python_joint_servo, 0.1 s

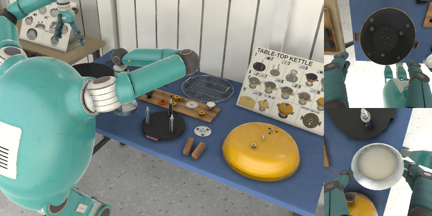R joints 110 61 -80 136 -87 82 89, 337 -109 112, -1 -1 -100, -98 -17 1, 104, tips 0 -62 146, 12 59 146, -12 59 147. L joints 106 80 -44 112 -68 113 -26, 422 253 311, 0 0 -100, 0 -100 0, 126, tips 0 75 145, 12 -74 147, -12 -74 147. Torso joints 404. Base. Camera -687 -912 987, 71 42 -57, 51 -86 -1
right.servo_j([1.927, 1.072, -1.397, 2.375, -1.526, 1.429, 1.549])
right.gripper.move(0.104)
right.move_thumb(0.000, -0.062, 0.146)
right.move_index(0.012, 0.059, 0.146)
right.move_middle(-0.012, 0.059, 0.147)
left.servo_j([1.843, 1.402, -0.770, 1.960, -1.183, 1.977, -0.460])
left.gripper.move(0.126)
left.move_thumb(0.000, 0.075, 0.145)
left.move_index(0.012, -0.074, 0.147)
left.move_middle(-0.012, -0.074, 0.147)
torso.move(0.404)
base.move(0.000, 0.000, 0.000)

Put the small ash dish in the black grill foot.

right.servo_j([1.983, 1.211, -1.334, 2.364, -1.394, 1.474, 1.356])
right.gripper.move(0.089)
right.move_thumb(0.000, -0.045, 0.147)
right.move_index(0.012, 0.045, 0.148)
right.move_middle(-0.012, 0.046, 0.148)
left.servo_j([1.853, 1.402, -0.768, 1.958, -1.180, 1.984, -0.457])
torso.move(0.402)
